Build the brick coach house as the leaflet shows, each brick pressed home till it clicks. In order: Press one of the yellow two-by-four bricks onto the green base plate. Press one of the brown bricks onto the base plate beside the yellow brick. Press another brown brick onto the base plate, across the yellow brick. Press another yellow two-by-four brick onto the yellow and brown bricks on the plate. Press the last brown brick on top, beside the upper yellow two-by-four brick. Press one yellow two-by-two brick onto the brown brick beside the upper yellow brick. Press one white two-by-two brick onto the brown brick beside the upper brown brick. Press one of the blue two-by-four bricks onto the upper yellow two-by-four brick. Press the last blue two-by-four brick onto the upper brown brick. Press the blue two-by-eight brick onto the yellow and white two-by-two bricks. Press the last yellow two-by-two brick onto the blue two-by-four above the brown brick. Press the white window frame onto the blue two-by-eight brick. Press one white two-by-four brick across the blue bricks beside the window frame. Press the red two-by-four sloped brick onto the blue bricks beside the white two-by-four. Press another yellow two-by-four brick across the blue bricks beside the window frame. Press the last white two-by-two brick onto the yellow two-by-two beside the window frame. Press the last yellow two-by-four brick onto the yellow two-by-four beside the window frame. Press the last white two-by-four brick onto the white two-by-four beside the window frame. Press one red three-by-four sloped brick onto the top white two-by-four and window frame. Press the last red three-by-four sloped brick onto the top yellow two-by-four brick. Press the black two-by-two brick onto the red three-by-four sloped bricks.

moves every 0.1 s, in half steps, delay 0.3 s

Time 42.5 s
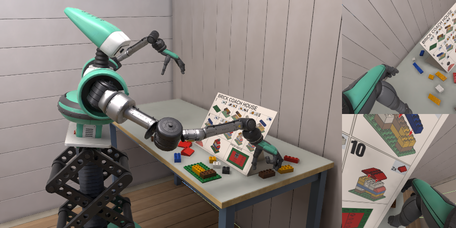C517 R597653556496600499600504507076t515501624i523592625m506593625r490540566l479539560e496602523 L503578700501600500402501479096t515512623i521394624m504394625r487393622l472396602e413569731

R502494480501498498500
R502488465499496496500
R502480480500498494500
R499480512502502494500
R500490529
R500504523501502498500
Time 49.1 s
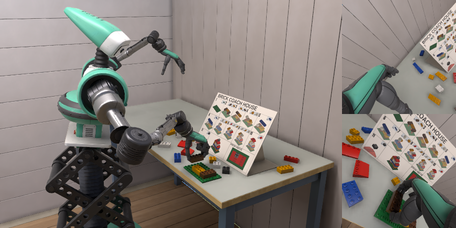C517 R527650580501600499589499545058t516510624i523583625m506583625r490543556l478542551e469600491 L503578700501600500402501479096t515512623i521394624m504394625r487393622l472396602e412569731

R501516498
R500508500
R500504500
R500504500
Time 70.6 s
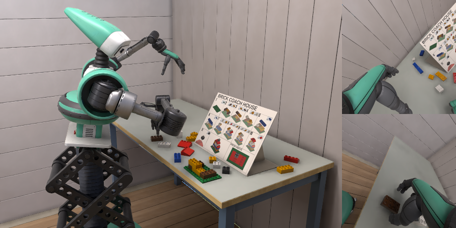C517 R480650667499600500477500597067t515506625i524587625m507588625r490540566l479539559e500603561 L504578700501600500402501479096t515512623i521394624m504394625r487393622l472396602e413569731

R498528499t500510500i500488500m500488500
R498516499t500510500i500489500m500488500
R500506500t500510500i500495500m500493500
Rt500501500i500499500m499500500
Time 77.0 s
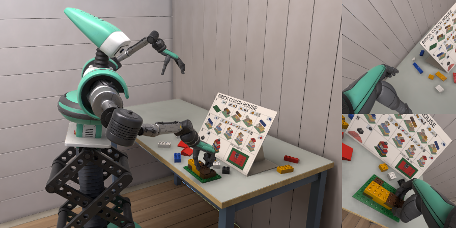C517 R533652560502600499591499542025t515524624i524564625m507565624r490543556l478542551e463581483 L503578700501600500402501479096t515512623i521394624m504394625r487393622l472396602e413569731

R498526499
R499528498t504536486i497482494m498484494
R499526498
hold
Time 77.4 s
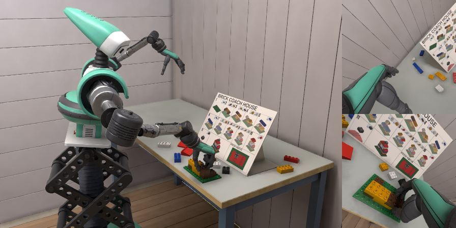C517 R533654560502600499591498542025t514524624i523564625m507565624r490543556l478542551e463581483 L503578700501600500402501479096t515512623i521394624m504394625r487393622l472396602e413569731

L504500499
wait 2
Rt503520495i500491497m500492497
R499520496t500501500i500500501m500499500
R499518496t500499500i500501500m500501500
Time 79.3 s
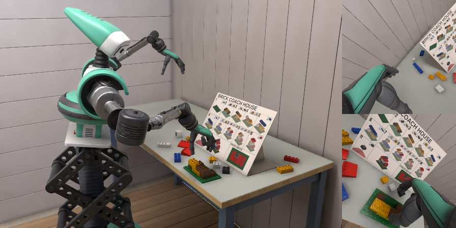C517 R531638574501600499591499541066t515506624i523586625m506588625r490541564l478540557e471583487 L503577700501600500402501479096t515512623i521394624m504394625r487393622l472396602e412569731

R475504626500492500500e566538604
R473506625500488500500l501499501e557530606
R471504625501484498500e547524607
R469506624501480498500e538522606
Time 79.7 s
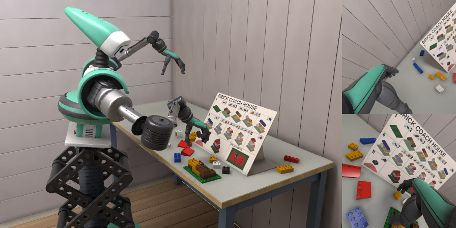C517 R528639599501600499591500541067t515506624i523587625m506588625r490541566l478540559e488594505 L504578700501600500402501479096t515512623i521394624m504394625r487393622l472396602e412569731

R469504624502478499500e530516608
R469508624502478501500e521514608
R477506625502480501500e513508610
R487510625502480501500e506504610
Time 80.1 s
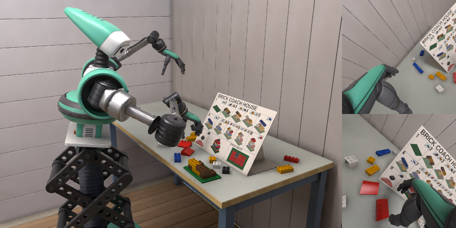C517 R523640624501600499587500550067t515506624i523587625m506588625r490541566l479539560e499599527 L504578700501600500402501479096t515512623i521394624m504394625r487393622l472396602e412569731

R504514624502482501500e498500610
R523520619502486501500e490498607
R547522605502492499500e487492598
R560526588
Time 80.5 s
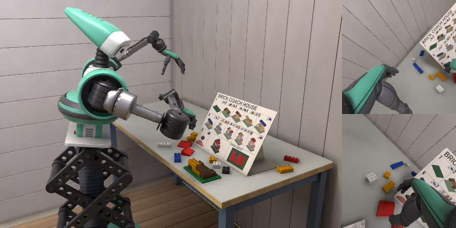C517 R518642649500600499579500562067t515506624i523587625m506588625r490541566l479539560e502601549 L504577700501600500402501479096t515512623i521394624m504394625r487393622l472396602e413569731

R560526567e484488570
R550524550e488478557
R537520529e494480538
R523514515
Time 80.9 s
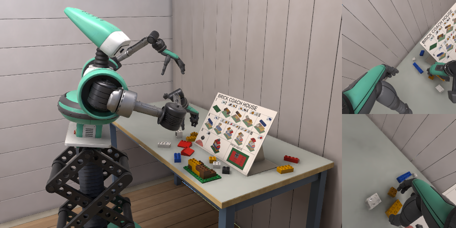C517 R526647671499600499574501567067t515506624i523587625m506588625r490541566l479539560e500600570 L504578701500600500402500479096t515512623i521394624m504394625r487393622l472396602e413569731

R511510505
hold
hold
hold
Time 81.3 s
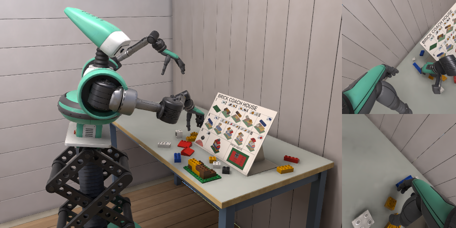C517 R533651679499600500574501567067t515506624i523587625m506588625r490541566l479539560e498597579 L504578701501600500402501479096t515512623i521394624m504394625r487393622l472396602e412569731

hold
R499516498t500504500i500496500m500497500
R498532499t500510500i500491500m500492500
R498540499t500513500i500487500m500488500
R498536499t500512500i500488500m500488500
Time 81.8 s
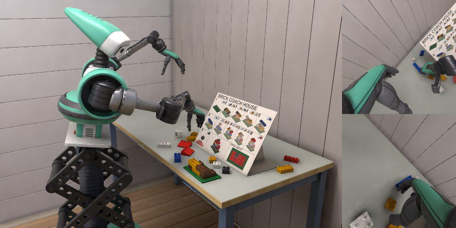C517 R533651679500600500575500567067t515506624i523587625m506588625r490541566l479539560e498597579 L504578700501600500402501479096t515512623i521394624m504394625r487393622l472396602e412569731

R500526500t500510500i500488500m500488500
R500516500t500509500i500489500m500489500
Rt500509500i500490500m500489500
Rt500506500i500501500m500496500
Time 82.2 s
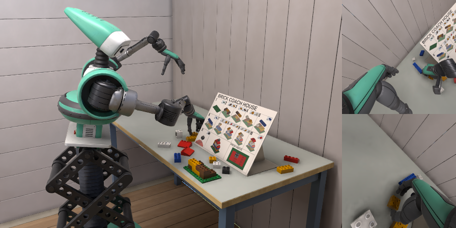C517 R533658679500600500575500567043t515518624i524575625m506576625r490541566l479539560e496600579 L504578701501600500402501479096t515512623i521394624m504394625r487393622l472396602e412569731

Rt501505499i499497499m500498499r500500499
Rt502522493i498489496m500491495r500500497l500500498
Rt504535485i498480493m500483492
Rt505539483i498479492m499481491r500500497l501500497
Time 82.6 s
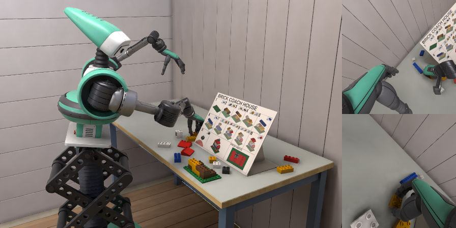C517 R533660679500600500575500567029t515524625i524567626m506567626r490541566l479539560e495601580 L504578700501600500402501479096t515512623i521394624m504394625r487393622l472396602e412569731

Rt505539483i497478492m499480491r500500497l501501497
R501494498r500500497
R501482498r500500497l500500498
R497464497500496500500t505538483m499481492r500500497l500500498
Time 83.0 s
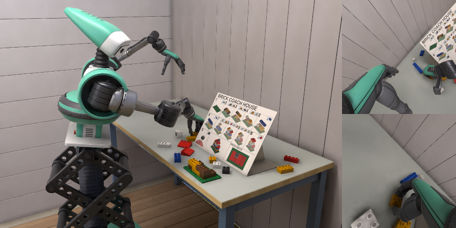C517 R533660679500600500575500567025t515526624i524566625m506567625r490541563l479539557e495601580 L504578700501600500402501479096t515512623i521394624m504394625r487393622l472396602e412569731

R493446496500492500500t504537484i498479493l500500498e519472485
R482436484498478499500t504536485i498480494m498482493r500501497l500501498e529464464
R463434469498460499500t504535486l500501498e533468441
R456442444499444502500t504533487i497481494m499483493e535480414
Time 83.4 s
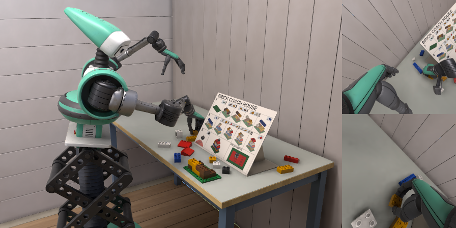C517 R533656678500600500573500568025t515526624i523566625m507566625r490541560l479540554e496600579 L504578701501600500402501479096t515512623i521394624m504394625r487393622l472396602e412569731

R463448419499438502500t504532488i498482494m500484493r499501498l500501499
R481456397499440502500t503530489i498483494m500485494l500501499
R502462382499446502500t503529489m499486494r499501499
R516468376499454502500t503528490i497484495r500501499
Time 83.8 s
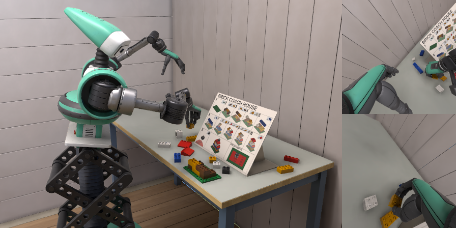C517 R526643671500600500551500586025t515526624i524566626m506566625r490541557l479541552e502594568 L504578701501600500402501479096t515512623i521394624m504394625r487393622l472396602e412569731

R526472372499460502500t503527490i498485495
R528478373499462502500t503528490
R528484371499462502500t503529490i498484495e479492405
R524494370499464502500t503531489m499485494e475492412
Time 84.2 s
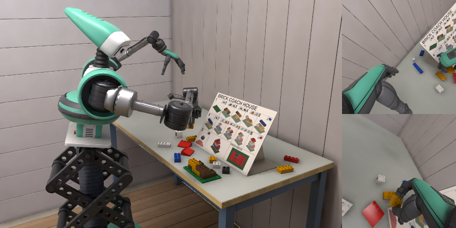C517 R527635645501600500515500599026t515525624i524566626m506566625r490543556l478542551e505591540 L504578700501600500402501479096t515512623i521394624m504394625r487393622l472396602e412569731

R521500367498464501500
R513510366498464501500
R508516367499464502500i498483494
R502526374499464502500
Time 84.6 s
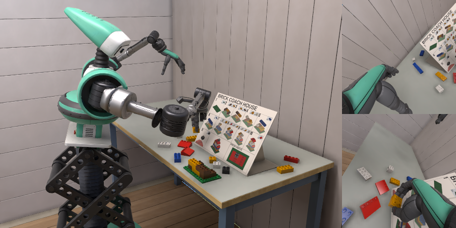C517 R531633623501600501493499600026t515525624i524566626m506566625r490543556l478542551e501590525 L504578700501600500402501479096t515512623i521394624m504394625r487393622l472396602e412569731

R498530381499468502500
R496532397498472501500e469496456
R497532414498478501500e474494466
R498530439498484501500
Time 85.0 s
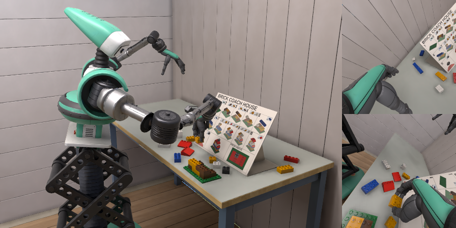C517 R532636598500600501469499595026t515525624i524565625m506566625r490543556l478542551e494591510 L504578700501600500402501479096t515512623i521394624m504394625r487393622l472396602e412569731

R500526465499490502500
R498516485
hold
R501502498498500499500
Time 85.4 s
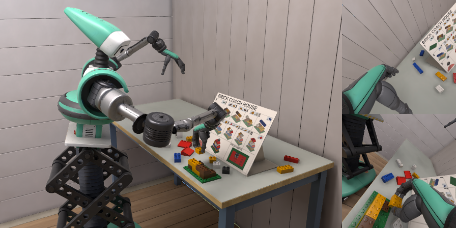C517 R531643582500600500456500590026t515525624i524565625m506566625r490543556l478542551e488591503 L504578700501600500402501479096t515512623i521394624m504394625r487393622l472396602e412569731

R500500500
hold
hold
R499510502499502502500
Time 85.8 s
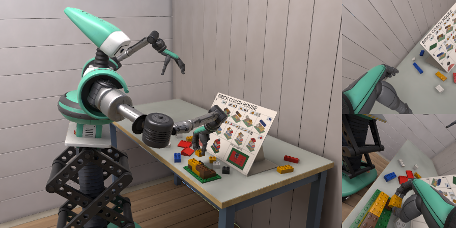C517 R531644581500600500455500589026t515525624i524565625m506566625r490543556l478542551e487591503 L504578700501600500402501479096t515512623i521394624m504394625r487393622l472396602e412569731

R498520501499504502500
R498526501498504501500
R498524499
R496524499
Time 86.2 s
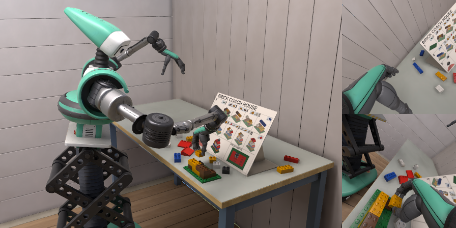C517 R531645581499600500456500590026t515525624i524565625m506566625r490543556l478542551e487591503 L504578700501600500402501479096t515512623i521394624m504394625r487393622l472396602e412569731

R494522498
R496516499
R498508499
R500506500
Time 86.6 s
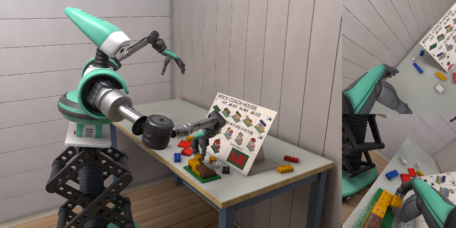C517 R530650581499600499457501590026t515525624i524565625m506566625r490543556l478542551e487593503 L504578700501600500402501479096t515512623i521394624m504394625r487393622l472396602e412569731

R500504500
R500504500
hold
Rt504532488i497483494
